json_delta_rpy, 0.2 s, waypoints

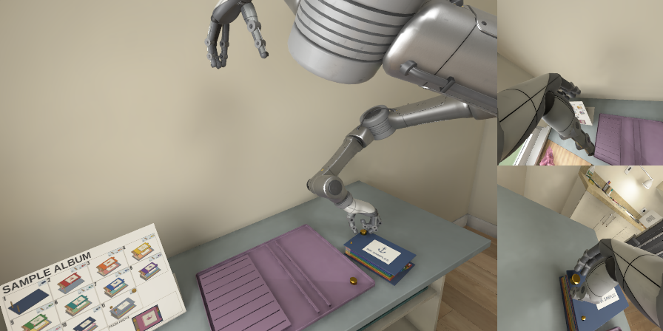R 460 -172 67, -3 -1 -100, -91 -40 3, 33, tips 14 24 134, 26 73 135, 7 73 135, -11 43 71. L 692 74 706, 0 0 -100, -100 0 0, 104, tips 9 10 133, 25 -112 135, 6 -113 135, -11 -113 131. Base. Camera 379 609 690, 51 -77 -38, -86 -48 -18

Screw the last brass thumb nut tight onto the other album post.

{"right": {"position": {"x": 0.7, "y": 4.2, "z": 27.0}, "rotation": {"roll": 0.0, "pitch": 0.1, "yaw": 1.2}, "grip": 0.29, "thumb": {"thumb_x": 0.5, "thumb_y": 3.6, "thumb_z": 0.1}, "index": {"index_x": -0.2, "index_y": 0.7, "index_z": 0.0}, "middle": {"middle_x": 0.0, "middle_y": 0.6, "middle_z": 0.0}, "ring": {"ring_x": 0.0, "ring_y": -0.1, "ring_z": -0.7}}, "left": {"position": {"x": -0.2, "y": 0.0, "z": 0.2}, "rotation": {"roll": 0.0, "pitch": -0.1, "yaw": 0.0}}, "base": {"forward": 0.1, "left": 0.0, "turn_left": 0.0}}
